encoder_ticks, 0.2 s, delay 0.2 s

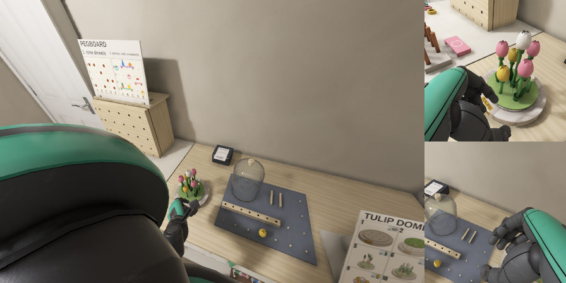R joints 54 65 -34 118 -87 74 -151, 420 -161 480, -18 38 -91, 91 42 -1, 30, tips 15 24 125, 21 69 126, 4 70 125, -12 70 122, -28 72 109. L joints -55 18 -6 131 130 63 -37, 229 328 129, 63 1 -77, 0 -100 -1, 22, tips 15 -21 125, 15 -73 125, 7 -43 74, -10 -40 66, -21 -39 59. Torso joints 424. Base. Head 42 38. Camera 66 58 717, 58 53 -62, 67 -74 0
2658,2786,1665,3391,1061,2886,333,30,15,24,125,21,69,126,4,70,125,-12,70,122,-28,72,109,1422,2257,1979,3541,3528,2761,1622,22,15,-21,125,15,-73,125,7,-43,74,-10,-40,66,-21,-39,59,424,0,0,2048,2526,2481

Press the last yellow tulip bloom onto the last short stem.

2659,2786,1665,3391,1061,2886,333,30,15,24,125,21,69,126,4,69,125,-12,70,122,-28,72,109,1494,2303,1894,3580,3630,2846,1378,22,15,-21,125,15,-73,125,7,-43,75,-10,-40,65,-21,-39,59,424,0,0,2048,2525,2481
